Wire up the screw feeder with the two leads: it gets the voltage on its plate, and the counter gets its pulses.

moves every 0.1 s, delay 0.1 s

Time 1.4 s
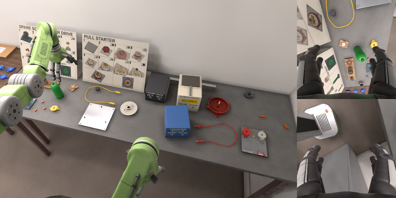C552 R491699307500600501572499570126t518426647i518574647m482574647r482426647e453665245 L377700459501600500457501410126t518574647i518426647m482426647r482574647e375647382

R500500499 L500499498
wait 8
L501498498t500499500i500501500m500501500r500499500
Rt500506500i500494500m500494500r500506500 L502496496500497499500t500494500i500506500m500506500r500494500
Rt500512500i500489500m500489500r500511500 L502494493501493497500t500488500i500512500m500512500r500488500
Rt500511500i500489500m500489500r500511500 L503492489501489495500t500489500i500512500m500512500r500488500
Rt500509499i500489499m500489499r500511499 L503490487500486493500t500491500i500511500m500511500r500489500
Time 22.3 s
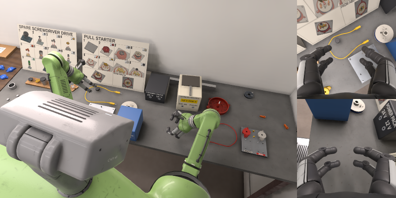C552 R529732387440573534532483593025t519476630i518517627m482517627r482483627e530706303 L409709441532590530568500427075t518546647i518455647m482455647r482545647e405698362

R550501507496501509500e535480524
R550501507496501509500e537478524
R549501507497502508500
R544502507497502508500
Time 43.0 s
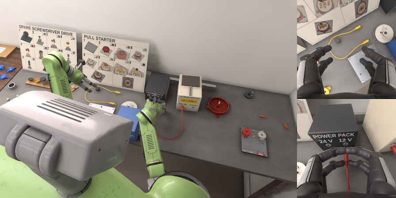C552 R507734426525559577595500469000t519495629i518505629m482511631r482488630e505707302 L409709441532590530568500427075t518546647i518455647m482455647r482545647e405698362

R503499506
R502498505
R501499502
R501499501
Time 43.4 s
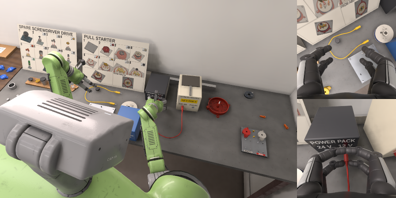C552 R508734428525559577595500470000t519495629i518505629m482511631r482488630e505707304 L409708441532590530568500427075t518546647i518455647m482455647r482545647e405698362

L501499499
hold
hold
R502498504
R502498507501501501500
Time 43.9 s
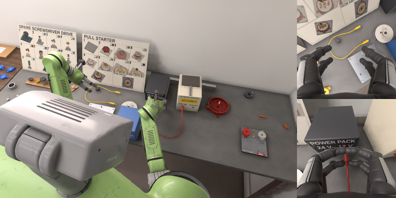C552 R508734429525559577595500470000t519495629i518505629m482511631r482488630e505706305 L409709441532590530568500427075t518546647i518455647m482455647r482545647e405698362

R503497508501502501500
R503497509
R503497508
R502497505r500527481
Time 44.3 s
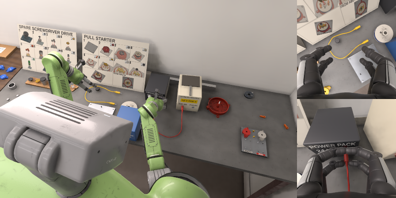C552 R508733431526559576595500468000t519495629i518505629m482511630r482488629e504705307 L409708441532590530568500427075t518546647i518455647m482455647r482545647e405698362

R501498501
R500499497
R499500495
R499501495
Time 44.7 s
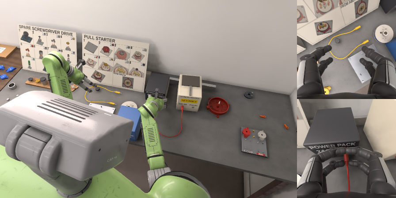C552 R509733431525559577595501468000t519495629i518505629m482511631r482489630e504706306 L409709441532590530568500427075t518546647i518455647m482455647r482545647e405698362

Rr500526479
R500500496
R500500496
hold
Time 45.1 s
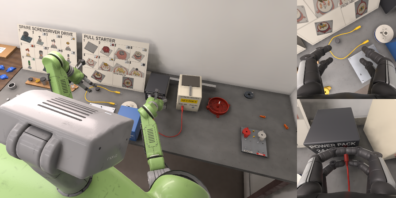C552 R508733431526558577595501468000t519495629i518505629m482511631r482489630e504706306 L409709441532590530568500427075t518546647i518455647m482455647r482545647e405698362

Rt500514489r500526480
Rt500508493i500485488m500480484r500519486
Rt500495499i500502497m500496494r500504495
Rt500486503i500515502m500508499r500492500
Rt500485504i500517503m500511499r500490500
Rt500489502m500512501r500488501
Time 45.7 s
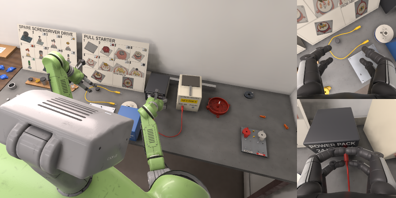C552 R508734430526559577595501468008t519486630i518511628m482513629r482486629e504706306 L409709441532590530568500427075t518546647i518455647m482455647r482545647e405698362

Rm500506501r500494501
Rr500498500
Rm500499500r500501500
hold
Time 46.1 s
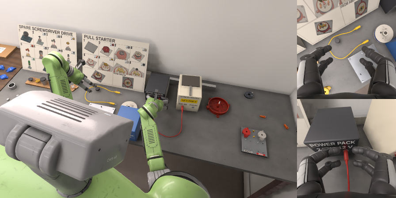C552 R508734430526559577595501468026t519479630i518521631m482522631r482478630e504706306 L409709441532590530568500427075t518546647i518455647m482455647r482545647e405698362

R500497498 L499498498
R499489492 L494497498501500502500
R497479486499499499500t500497500i500503500m500503500r500497500 L488496497503501504500
R497469483496494494500t500496500i500504500m500504500r500496500 L478493495505501507500
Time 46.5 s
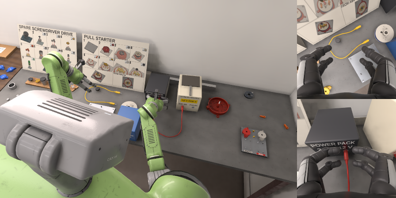C552 R507729427525559577595500469027t519478630i518521631m482521630r482479630e504706304 L406708441529590531568503427075t518546647i518455647m482455647r482545647e404698362

R496462482493487490500 L468490493507501510500
R494464481490482486500e501494499 L462488492507502512500e492497491
R492470481488478484500e500499502 L460488491507502513500e492497490
R492480486487476483500e500489506 L461487490507501513500e496500495
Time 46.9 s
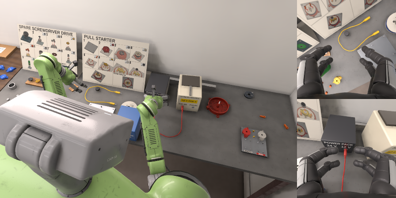C552 R505716420520564574598482490034t519475630i518525631m482525631r482475630e505704302 L392704439518590539565520426075t518546647i518455647m482455647r482545647e401697358

R495489491486476482500 L461486488506501514500
R496492493486476482500 L461484487505501514500
R495493492487476482500 L463485486505501514500
R494493491487476482500 L463483484504500515500
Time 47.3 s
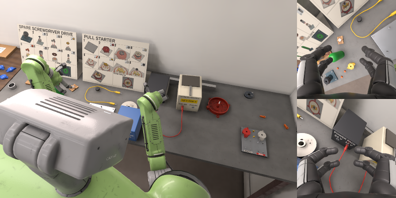C552 R502712416512574566586459530034t519475630i518525631m482525631r482475630e505698306 L375698435501588547557539428075t518546647i518455647m482454647r482545647e397698355

R493493491487476482500 L464482482504500515500
R492494491487477482500 L465481481503500514500
R492494491487477482500 L467482481502500514500
R492494491486476483500 L470482482502500513500
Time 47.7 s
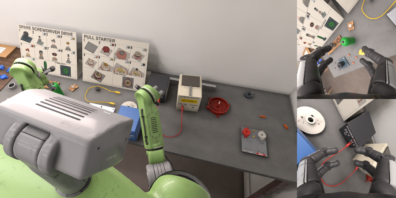C552 R498709412513584553551448569034t519475630i518525631m482525631r482475630e503693311 L356690427480583553546556430075t518546647i518455647m482454647r482545647e394697352

R493494491486476483500 L475484483501500511500
R492494491487477482500 L483488487500499508500
R492495491487477482500 L490493492500499505500
R492495491487476482500 L496496496
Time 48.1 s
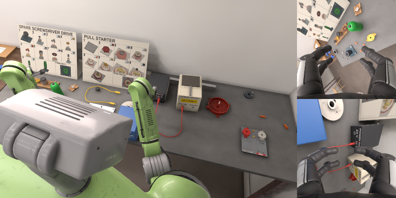C552 R495708408518589543514455588034t519475630i518525631m482525631r482475630e499687316 L348685422471579554539561431075t518546647i518455647m482454647r482545647e392697350

R492495491487477483500 L500498498500500501500
R492495491487478483500
R493495491488479484500
R494496492491484488500
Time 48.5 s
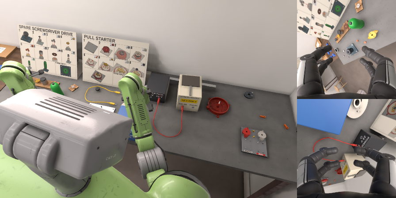C552 R491706404529590532468478592034t519475630i518525631m482525631r482475630e494683318 L347685422469579554538562431075t518546647i518455647m482454647r482545647e392697350

R496497495495490492500
R499499497497495496500
hold
hold
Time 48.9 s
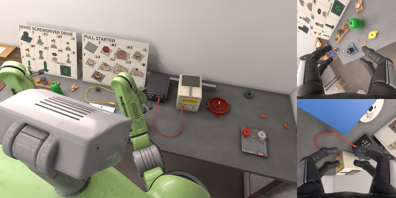C552 R490705403533590530458486589034t519475630i518525631m482525631r482475630e493682319 L347685422469579554538562431075t518546647i518455647m482454647r482545647e392697350

hold
B500504498
B500510496
L499500499 B500517493
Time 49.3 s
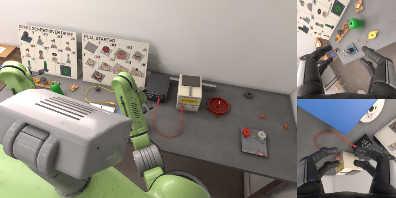C552 R490705403533590530458486590034t519475630i518525631m482525631r482475630e491682320 L347684423470578554538562431075t518546647i518455647m482454647r482545647e390697351

B501524491
B501531488
B501537485
B501543483
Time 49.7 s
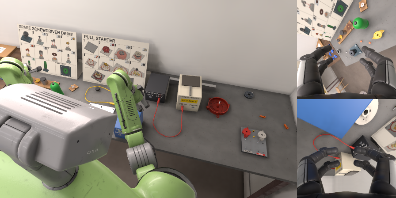C552 R483705407534590528461486591034t519475630i518525631m482525631r482475630e481682324 L341685431471579555536562430075t518546647i518455647m482454647r482545647e382697359

B501547482
B501551480
B501554479
B502557478
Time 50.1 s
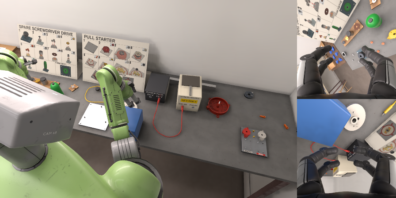C552 R472705414536590526466486593034t519475630i518525631m482525631r482475630e465682331 L331685446475579556532562428075t518546647i518455647m482454647r482545647e367697372

B502558477
B502558477
B502557477
B502556478
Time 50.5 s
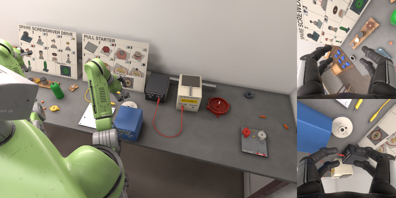C552 R457705425538590524474486595034t519475630i518525631m482525631r482475630e446682341 L320685468479579558526562426075t518546647i518455647m482454647r482545647e352697389

B501554479
B501551480
B501547481
B501542484
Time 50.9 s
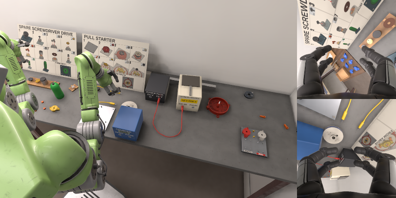C552 R448705433539590521479486597034t519475630i518525631m482525631r482475630e430682351 L313685483482579559522562424075t518546647i518455647m482454647r482545647e339697404

B501536486
B501530488
B500524490
B500517493
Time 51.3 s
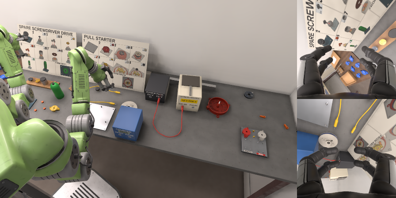C552 R441705440540590520483486598034t519475630i518525631m482525631r482475630e421682358 L308685495485579560519562424075t518546647i518455647m482454647r482545647e332697414

B500509496
hold
hold
hold
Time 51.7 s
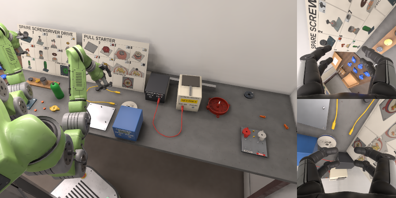C552 R439705441540590519484486598034t519475630i518525631m482525631r482475630e419682359 L307685498485579560518562423075t518546647i518455647m482454647r482545647e330697416

hold
hold
hold
hold
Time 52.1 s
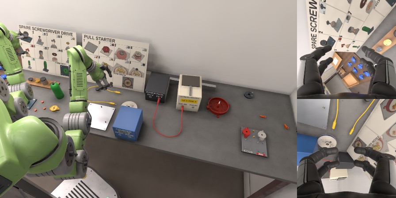C552 R439705441540590519484486598034t519475630i518525631m482525631r482475630e419682359 L307685498485579560518562423075t518546647i518455647m482454647r482545647e330697416

hold
R504507501500503502500t500502500i500498500m500498500r500501500
R507516504499507505500t500503500i500497499m500497499r500503499
R510524508499510508500t500506499i500493498m500493498r500507498
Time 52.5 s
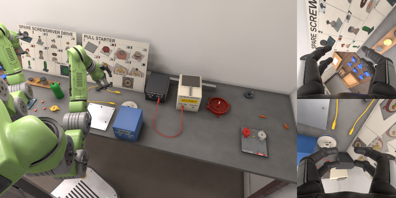C552 R440707442539591518487486598033t519475630i518524631m482524630r482475630e420682360 L307685497485579560518562424075t518546647i518455647m482454647r482545647e330697416

R512530510499513510500t500501500i500498500m500499500r500501500
R514533510498514510500t500503499i500495498m500495499r500504499
R514532510498514510500t500498501i500503501m500503501r500498501
R511528508499513510500m500502501r500498501
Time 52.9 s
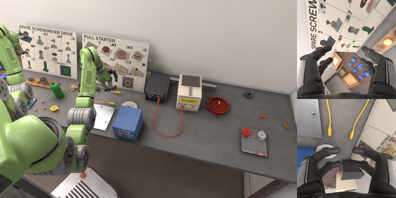C552 R446721446528596508508489599024t519479630i518520629m482520630r482479629e426680367 L307685498485579560518562423075t518546647i518455647m482454647r482545647e330697416

R509526507500511509500
R507526507500508506500
R505526507501505504500
R504522506501504503500
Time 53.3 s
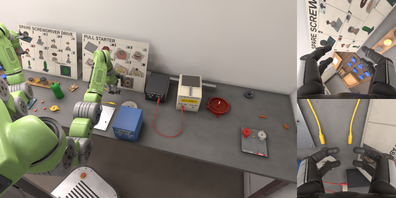C552 R449734450518598503525493597030t519477631i518523630m482522631r482477630e430679371 L307685498485579560518562424075t518546647i518455647m482454647r482545647e330697416

R502517504501503503500
R501510502
hold
hold
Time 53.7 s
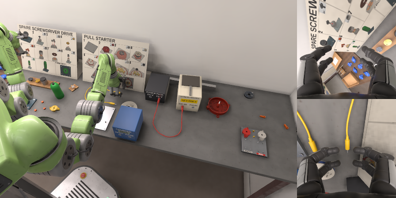C552 R450740452515599503528493596030t519477631i518523630m482522631r482477630e431680373 L307685498485579560518562423075t518546647i518455647m482454647r482545647e330697416

R500499498500500500500
hold
hold
R500506500499500500500t500503500i500497500m500498500r500503500
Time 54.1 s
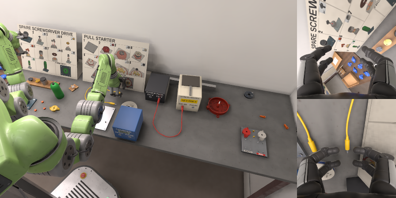C552 R450740452515599503528493596030t519477631i518523630m482522631r482477630e431680373 L307685498485579560518562423075t518546647i518455647m482454647r482545647e330697416

R500512501498500500500t500503499i500497499m500497499r500503499
R500511500t500507498i500492497m500491497r500508497
R501508499499500500500t500500499i500499500m500498500r500501500
R501507499t500503499i500494498m500494498r500506498
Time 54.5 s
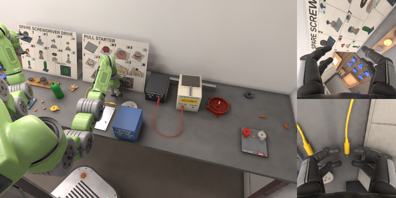C552 R450745452515599500528496596020t519482629i518518629m482517629r482482629e431679375 L307685498485579560518562423075t518546647i518455647m482454647r482545647e330697416

R500505499t500498502i500502502m500503502r500498502
R500503498t500499501
Ri500504502
Rt500498501
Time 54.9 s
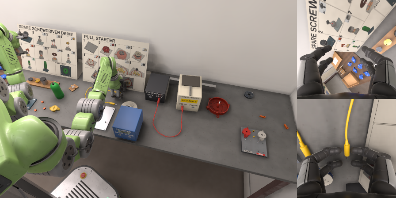C552 R450746452515599500528495596021t519482630i518518630m482519631r482481631e431680375 L307685498485579560518562424075t518546647i518455647m482454647r482545647e330697416

Rt500502501i500499501m500497500r500503500
Rt500505501i500496501m500495500r500505500
Rm500495500
Ri500495500m500495500r500505500
R500501498t500502501i500495500m500495500r500505500
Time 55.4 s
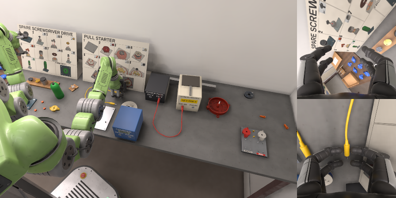C552 R450746452515599500528496596013t519486630i518515631m482515631r482485631e431680375 L307685498485579560518562423075t518546647i518455647m482454647r482545647e330697416

Rt500502501i500495500m500495500r500505500
Rt500503501i500498500m500495500r500505500
Rt500498500i500500499m500495500r500505500
Rm500495500r500505500
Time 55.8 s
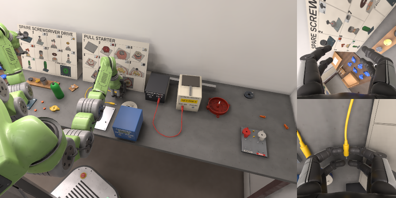C552 R450746452515599500528496596009t519488631i518513631m482509631r482491631e431680375 L307685498485579560518562424075t518546647i518455647m482454647r482545647e330697416

R500500498t499500500i500498499m500499499r500501499
R497491498t500508497i500488494m500490493r500510493
R494482499501499499500t500515492i500478487m500481485r500519485
R491476501501498498500t500519487i500473480m500476480r500524480
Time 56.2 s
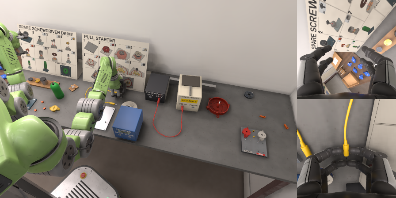C552 R449744453515599500528496596007t518488630i518511630m482506629r482494629e430679375 L307685498485579560518562423075t518546647i518455647m482454647r482545647e330697416

R489474502501498497500t500517487
R484470504501497496500t500518487i500473480m500476481r500524481e489491503
R479467506501495495500t500517488e485490505
R474465507502494493500
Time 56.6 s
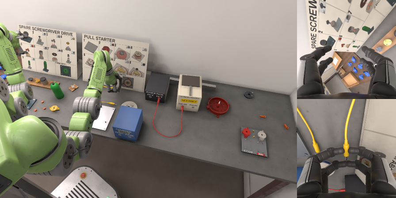C552 R442730455521598503522492597005t518490629i518510630m482505629r482495628e426675376 L307685498485579560518562423075t518546647i518455647m482454647r482545647e330697416

R472464508502493492500
R471463507502493491500
R472462506502492490500
R474461504503491489500
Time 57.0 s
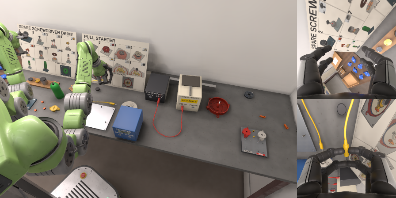C552 R432716459532594508512487599005t518490630i518510630m482505629r482495629e416669377 L307685498485579560518562423075t518546647i518455647m482454647r482545647e330697416

R477460501503490489500
R480459497503489488500
R483459493503489487500
R487459490504489487500
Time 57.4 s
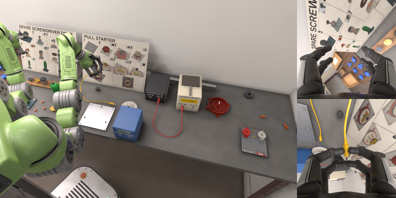C552 R422697459547586520491482598005t518490630i518510630m482505629r482495629e408666375 L307685498485579560518562423075t518546647i518455647m482454647r482545647e330697416

R491458489504489486500
R495457488503489486500e488506491 Le500500500
R500456486503489487500
R506457484503489487500
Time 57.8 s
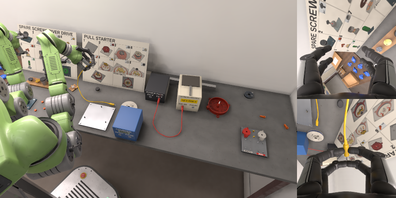C552 R419680456558575532473481594005t518490630i518510630m482505629r482495629e403669369 L307685498485579560518562423075t518546647i518455647m482454647r482545647e330697416

R510456483504489486500
R513456483504489486500
R513456483503489486500
R515457484503490487500
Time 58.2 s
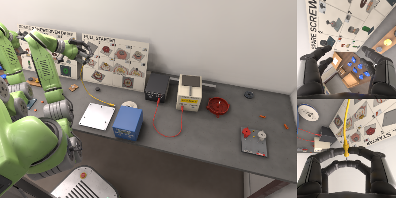C552 R424658448565559548451484586005t518490630i518510630m482505629r482495629e403673364 L307685498485579560518562423075t518546647i518455647m482454647r482545647e330697416

R516458485503491488500
R517457486503492489500
R518457488503492490500
R519457489503492490500
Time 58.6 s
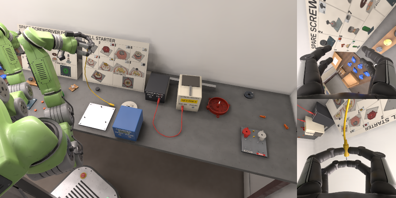C552 R430642444566548558439490579005t518490630i518510630m482505629r482495629e405672362 L307685498485579560518562423075t518546647i518455647m482454647r482545647e330697416

R519457489503492490500
R518458491502493492500i499473480
R517460494502495493500i499473480
R516462497502496495500i499473480
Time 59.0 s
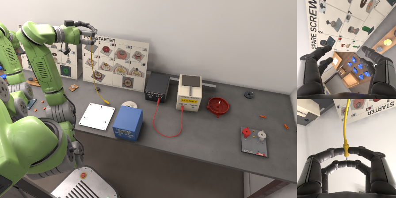C552 R438623440565537566430496571005t518490630i518510630m482505629r482495629e408666363 L307685498485579560518562423075t518546647i518455647m482454647r482545647e330697416

R515463498502497496500i498473480
R515464499501498497500i498473479
R514465500501498498500i498473479
R512472499501498498500i498473479
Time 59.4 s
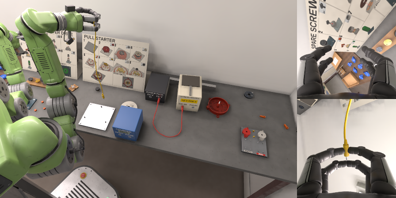C552 R445608441564533569427499568005t518490630i518510630m482505629r482495629e411656367 L307685498485579560518562423075t518546647i518455647m482454647r482545647e330697416

R508481499i498473479
R504489499501499499500i498473479
Ri498473479
Ri498473479
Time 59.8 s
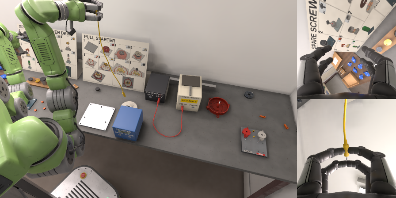C552 R448600441563531571426500567005t518490630i518510630m482505629r482495629e413652368 L307685498485579560518562424075t518546647i518455647m482454647r482545647e330697416

Ri498473479
Ri498473479
Ri498473479
Ri498473479
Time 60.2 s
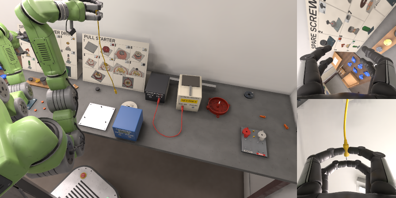C552 R448600441563531571425500567005t518490630i518510630m482505629r482495629e413652368 L307685498485579560518562423075t518546647i518455647m482454647r482545647e330697416

Ri498473479
Ri498473479
Ri498473479
Ri498473479
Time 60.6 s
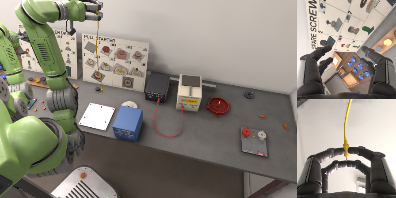C552 R448600441563531571425500567005t518490630i518510630m482505629r482495629e413652368 L307685498485579560518562423075t518546647i518455647m482454647r482545647e330697416

Ri498473479
Ri497473479
Ri497473479
Ri497473479
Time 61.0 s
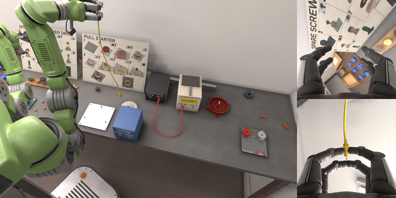C552 R448600441563531571425500567005t518490630i518510630m482505629r482495629e413652368 L307685498485579560518562423075t518546647i518455647m482454647r482545647e330697416

Ri497473479
Ri497473479
Ri497473479
Ri497473479
